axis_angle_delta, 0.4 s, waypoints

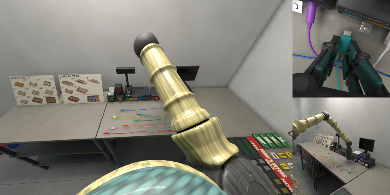R 687 -573 50, 5 -3 -100, -41 -91 0, 17. Base. Head -27 42. Camera 125 -39 763, 66 -34 -67, -46 -89 0

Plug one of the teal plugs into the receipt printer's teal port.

position: 1.4 -0.6 0.0; rotation: 0.17 0.03 -0.99 0.9; gripper: 0.0
base: 0.0 0.0 0.0
